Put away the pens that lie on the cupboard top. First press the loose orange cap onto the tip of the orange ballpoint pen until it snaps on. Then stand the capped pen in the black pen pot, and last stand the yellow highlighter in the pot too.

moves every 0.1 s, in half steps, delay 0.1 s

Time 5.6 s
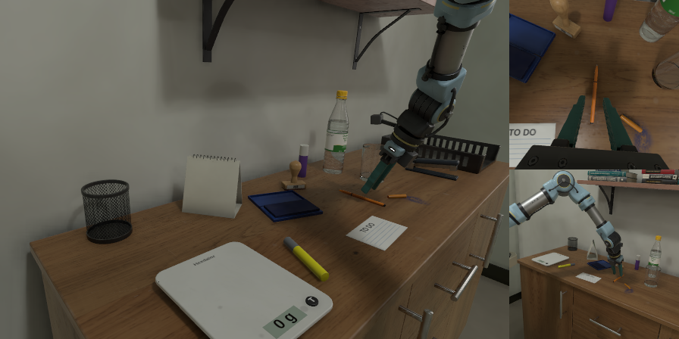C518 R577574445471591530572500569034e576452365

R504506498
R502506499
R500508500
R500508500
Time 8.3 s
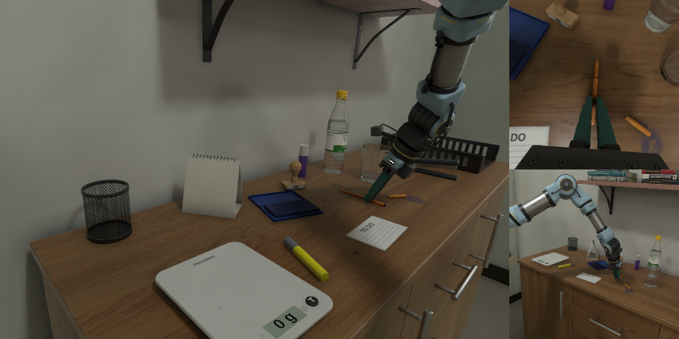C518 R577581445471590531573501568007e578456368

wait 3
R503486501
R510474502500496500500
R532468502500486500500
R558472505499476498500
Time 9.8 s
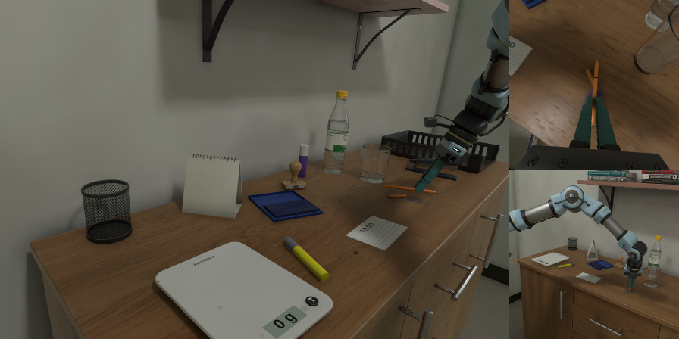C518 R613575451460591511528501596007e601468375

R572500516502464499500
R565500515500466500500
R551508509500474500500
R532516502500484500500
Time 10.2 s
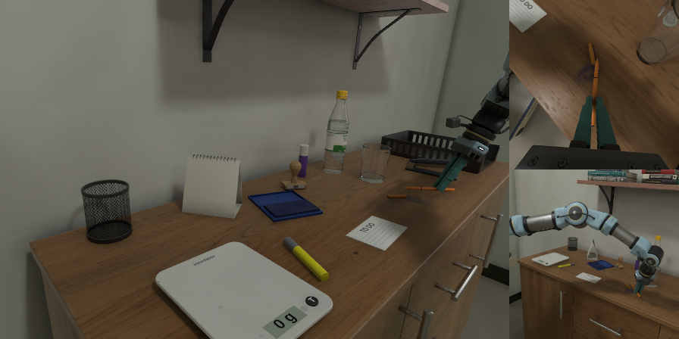C518 R628575455458591501503500600007e615483379

R511520499502492499500
R496520497
R493510499
hold
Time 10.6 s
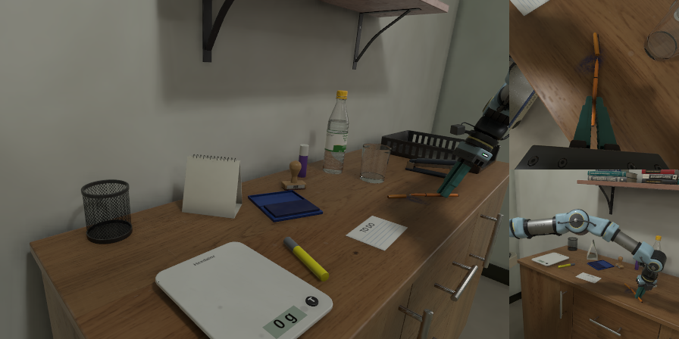C518 R630580455458591499497500600007e618490380

R499498498
hold
hold
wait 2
R501498502500496500500
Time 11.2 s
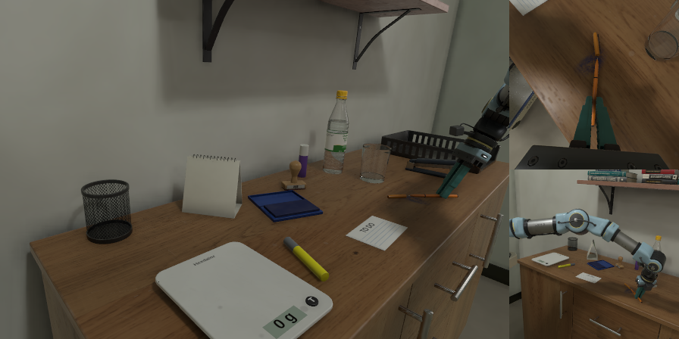C518 R630580455458591499497500600007e618490380

R501498506500492500500
R499500507500490500500
R497500508500490500500
R497500508500490500500
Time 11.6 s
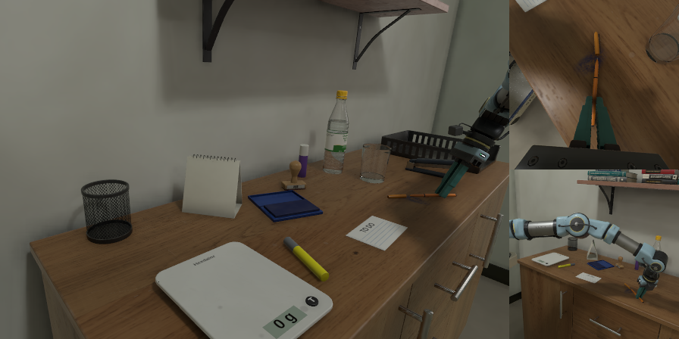C518 R630580456458591497492500600007e619494380

R500502504500492500500
R501502502
R500504500
R499504498
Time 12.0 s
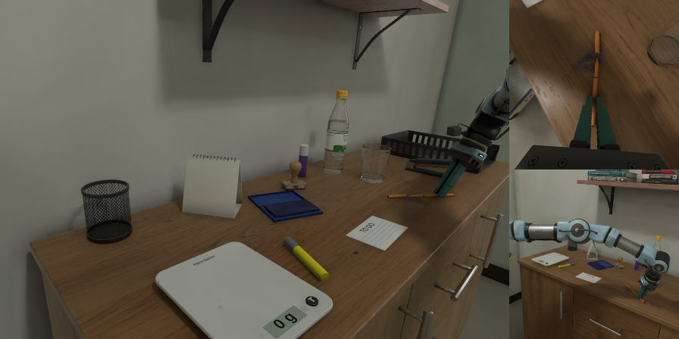C518 R630581457459591495487500599007e620500381

R499506498
R499498498500500500500
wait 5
R497496499
R495494498
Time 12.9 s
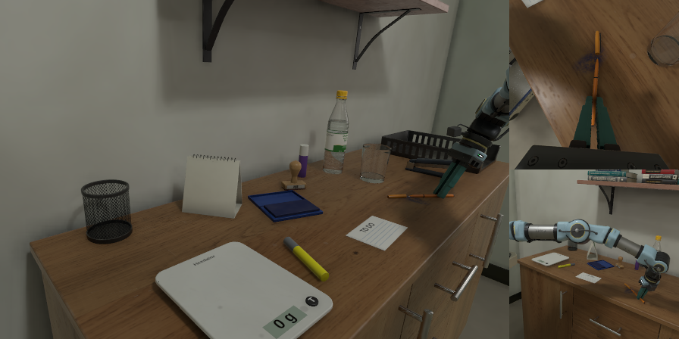C518 R630581457458591495487500599007e620500381

R488496499499496498500
R484496499499494498500
R480498501500492500500
R479496501500492500500
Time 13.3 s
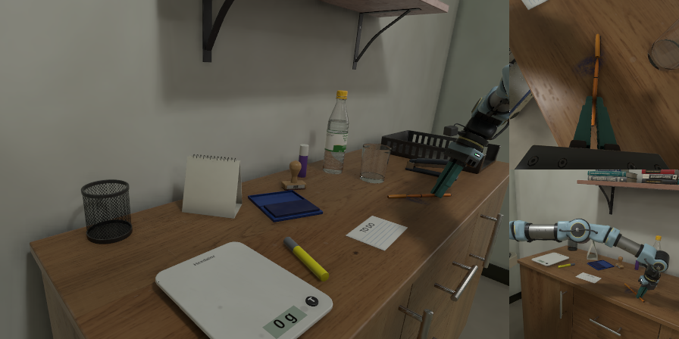C518 R628581457459591493485500599007e619500381

R475500499500492500500
R475498499500494500500
R474498497
R475498494
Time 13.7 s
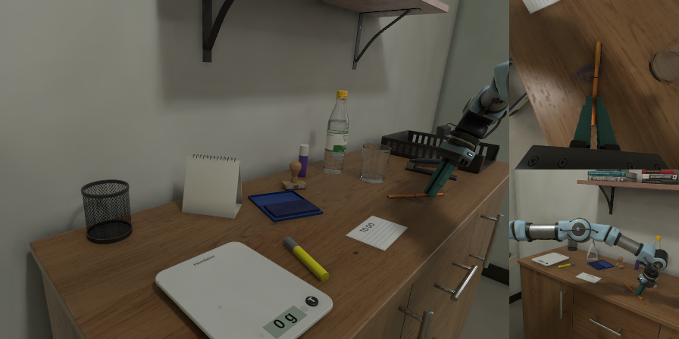C518 R623581457459591491479500598007e616500382

R475498494
R475498494
R477498493
R479498492
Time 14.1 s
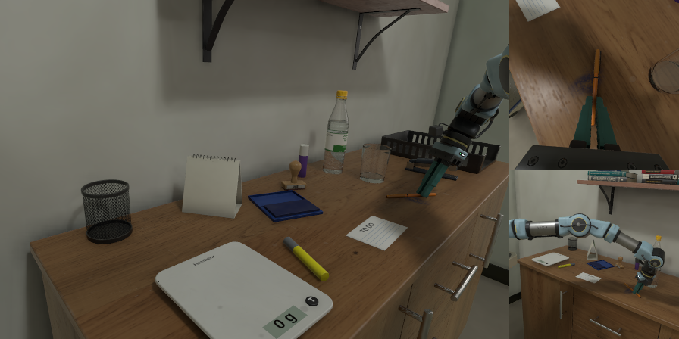C518 R617581457459591491479501598007e612495382

R481498493
R485498496
hold
hold
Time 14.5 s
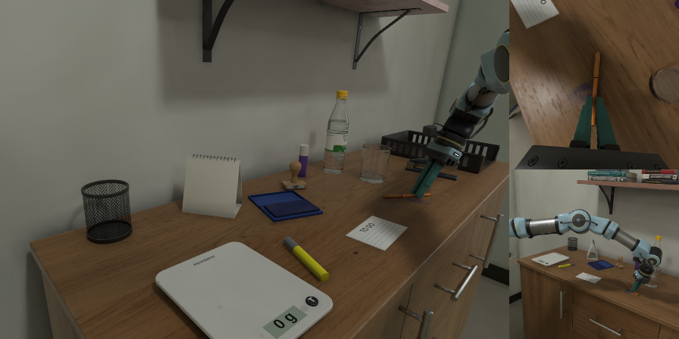C518 R613581456459591491479501598007e609491382

hold
R500494500504498498500
R499490503507494492500
R496482506513490485500
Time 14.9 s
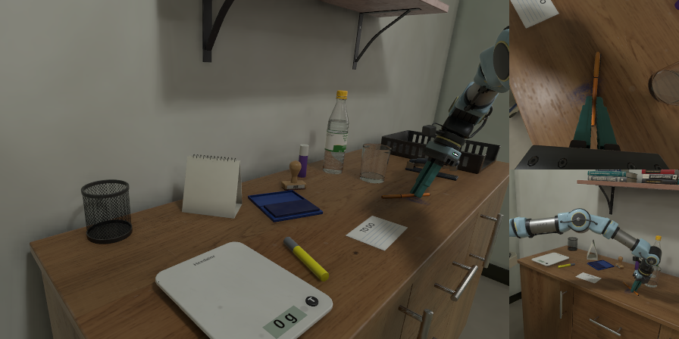C518 R613580456460591492478499598007e609491382

R495476507517488481500
R493472508520486477500
R492472511522484476500
R491472509521484474500
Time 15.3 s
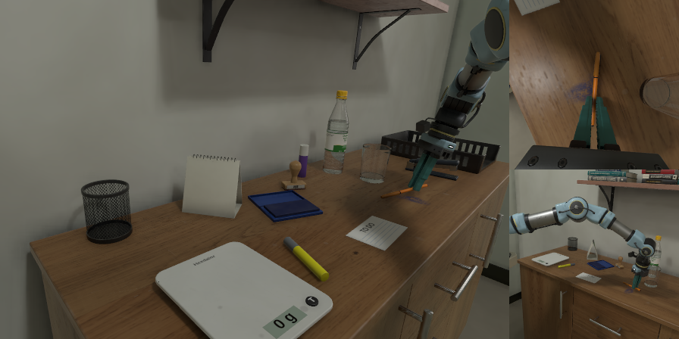C518 R612576458475597501468491594007e601479380

R492472506521484474500
R488472503522484476500
R488472503522484476500
R486472502521484474500
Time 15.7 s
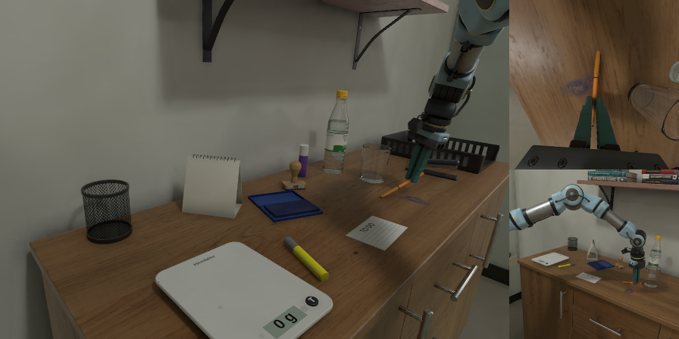C518 R610571459491598515455483588007e590467375

R483474502521484474500
R484474499522484476500
R483476497522484476500
R480478496524484475500
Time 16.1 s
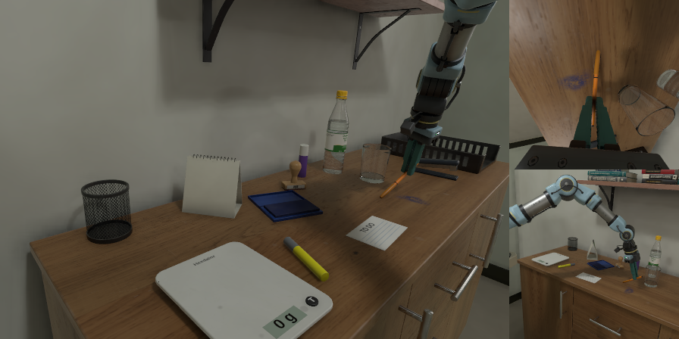C518 R606565460506595530441479578007e580457369

R480480496523484474500
R481480493521484474500
R479480492521484474500
R478482491522484476500
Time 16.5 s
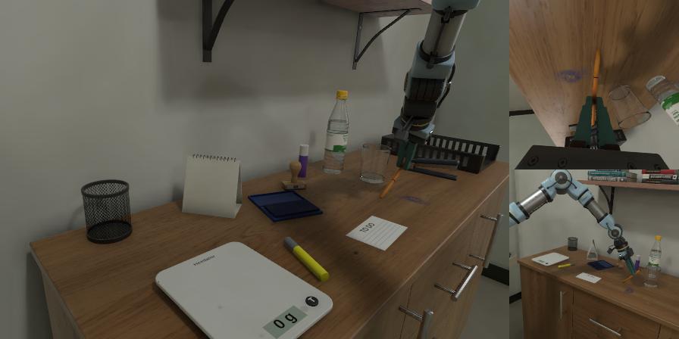C518 R602561459518586547428479566007e571450362

R478484491522484476500
R479486488522484476500
R479488488522484476500
R478488486522484476500
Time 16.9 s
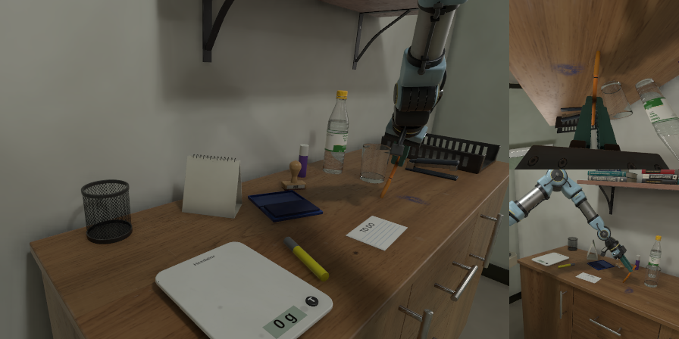C518 R597558457526574563417483554007e562447357

R477490484522484476500
R477492484523484474500
R477494484521486474500
R479496484522486476500e458524496
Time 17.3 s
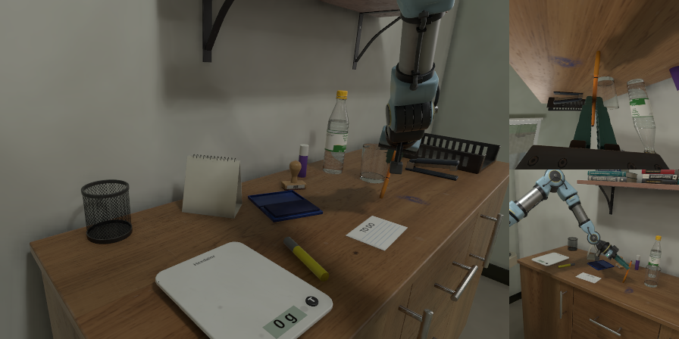C518 R592557454529557577409492541007e552449353

R483496484519486480500e469522499
R488498488515490484500
R489498492511494490500
R496500495505496496500
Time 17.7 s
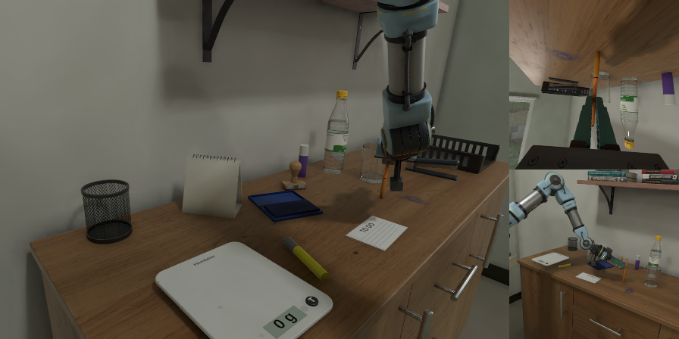C518 R589556451529543585405500532007e544454353

R499498498
R502498499500500500500
hold
hold
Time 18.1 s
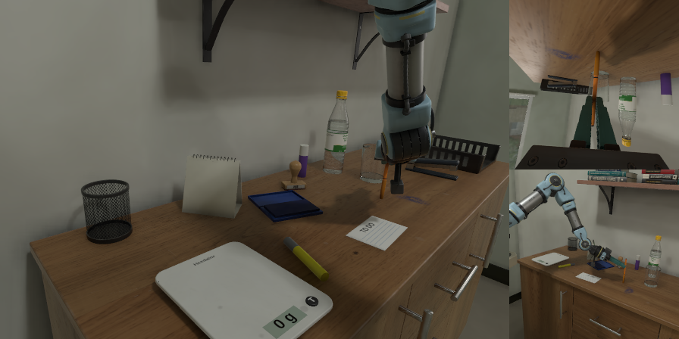C518 R589556450529542586405501531007e543455353

R500502500
R500506500
R502506499
R502506499
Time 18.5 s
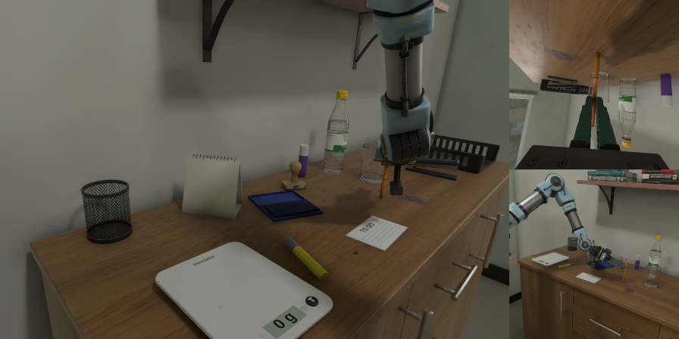C518 R589557451529541586405501531007e543455353

R500510500
R499514498
R499514498
R500500500500500500500
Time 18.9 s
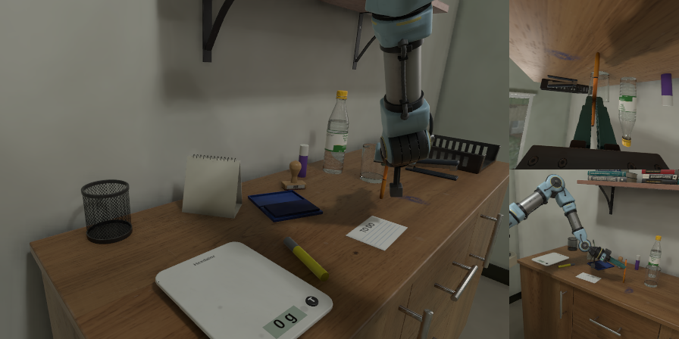C518 R589557451529540587405500531007e543456354

R500500500498500501500
hold
R502500499498500501500
hold
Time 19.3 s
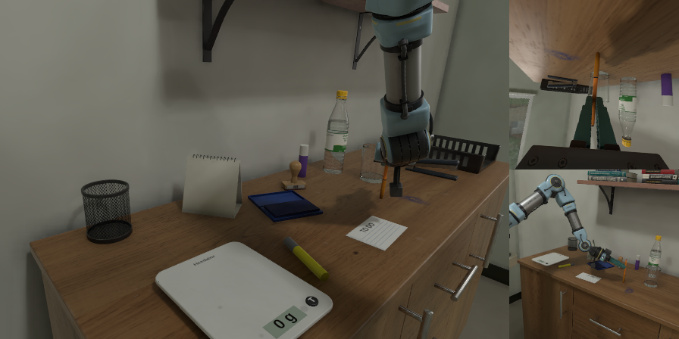C518 R589557451529541587405501531007e543456354

hold
R499494498498500501500
R499488498
R501488497
hold
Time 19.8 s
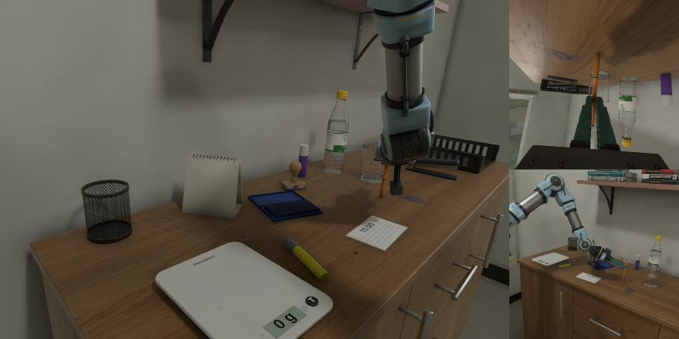C518 R589556451529542586405500531007e543455353

R500496500
hold
R500496500
R496486497
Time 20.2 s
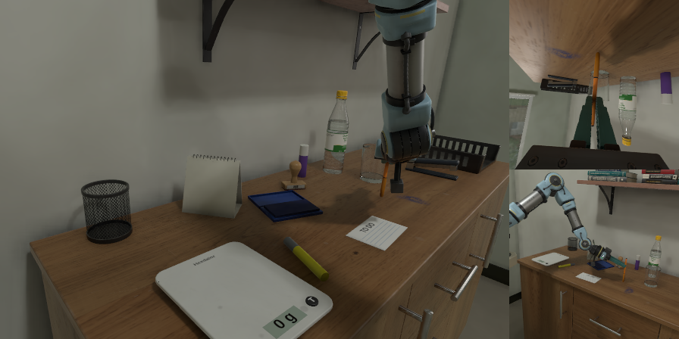C518 R589556451529542586405500531007e543454353

R491470495500498500500
R485444492498490501500
R478422491498482501500
R469404486498478501500
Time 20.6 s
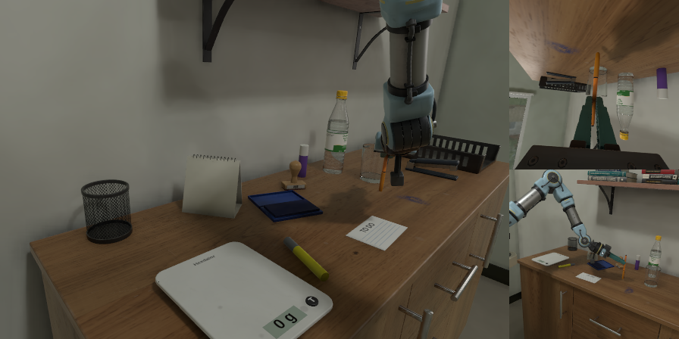C518 R586550450526542587404500528007e545449349

R457406479497474499500
R439418469497472499500
R421440460498472501500
R407464454498472501500
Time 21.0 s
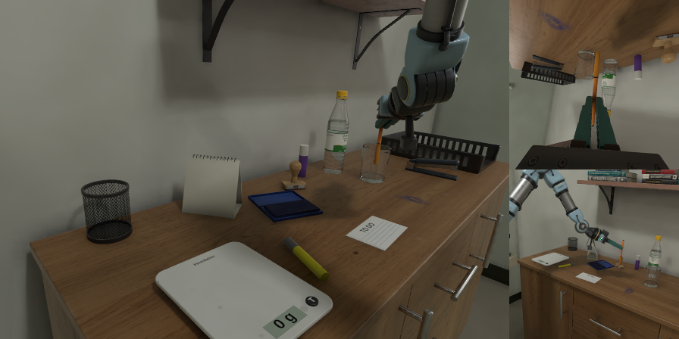C518 R577531446510544589401501510007e556432335

R400484448498472501500
R399494446497472499500
R399496446497472499500
R398498445496472500500
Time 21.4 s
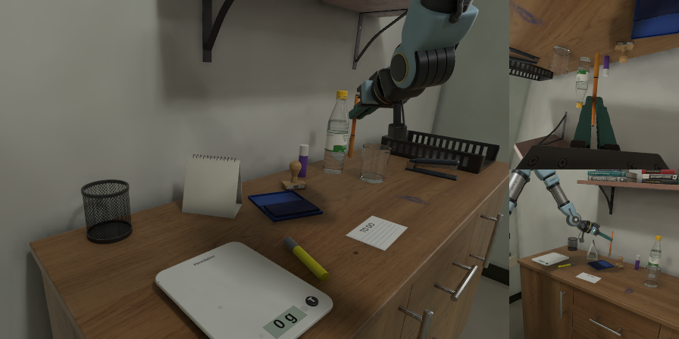C518 R556526435492545589400501490007e559425324

R398498445496470500500
R397496447498470501500
R397498447498472501500
R397498447497472499500
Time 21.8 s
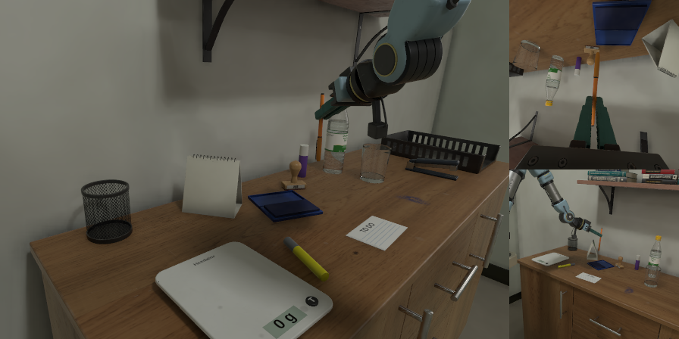C518 R534525423473547584405501469007e560422318

R397498447497472499500
R397498452497472499500
R397498452497472499500
R396498454497472499500
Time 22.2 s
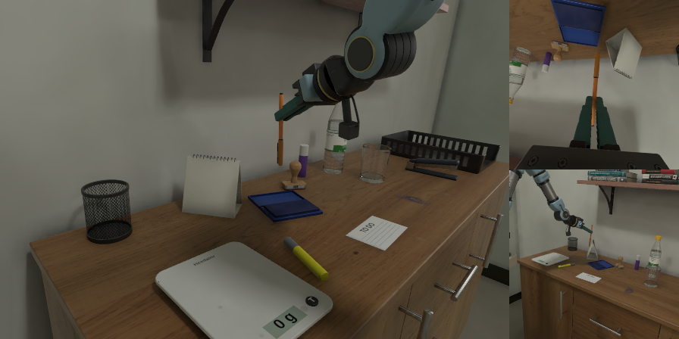C518 R512525413457549576413501451007e559421314

R394498455497472499500
R393500458497472499500
R392498461499472498500e473512504
R392500465499474498500
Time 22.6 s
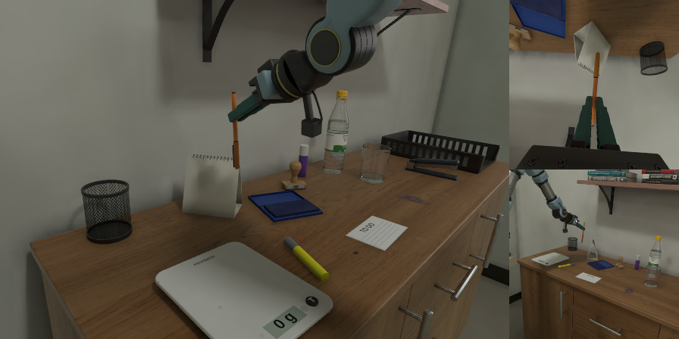C518 R489525403443551565425500434007e555422314

R391500468499474498500
R390500475497472499500
R390502479497472499500
R393502480499474498500
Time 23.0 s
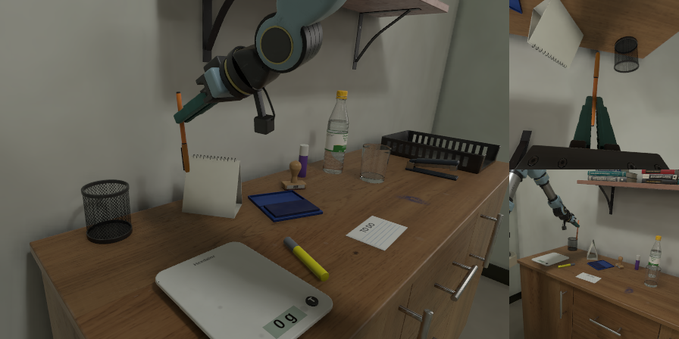C518 R466526396432552552439501421007e549426317

R393502480499474498500
R400508481500476500500
R413516484500482500500
R437518488500490500500
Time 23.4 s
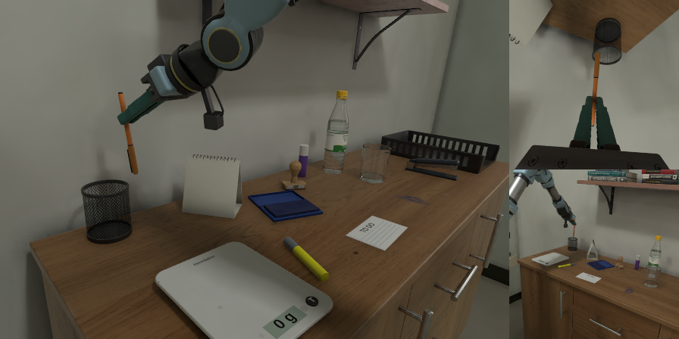C518 R443527393425554538455501411007e544433327

R463514493
R485506496
R496502497
hold
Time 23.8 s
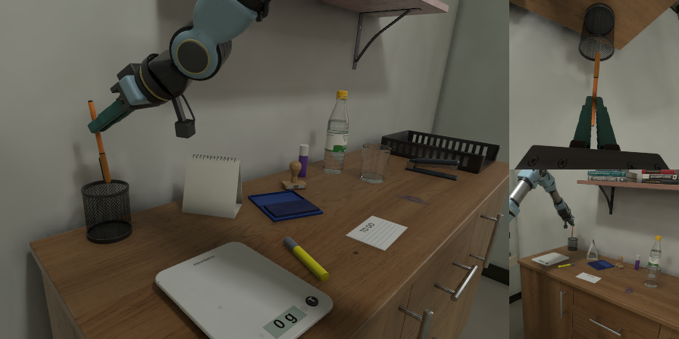C518 R433531391423554535459501409007e539438330

hold
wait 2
R503498501
hold
R503498501
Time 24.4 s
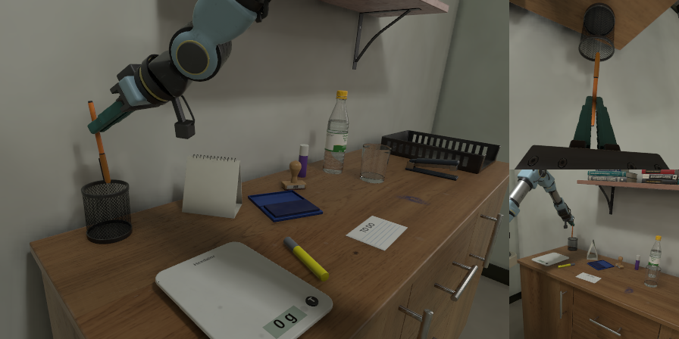C518 R433531391423554535459501409007e539438330

hold
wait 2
R498508501500498500500
R494522505
R489542510
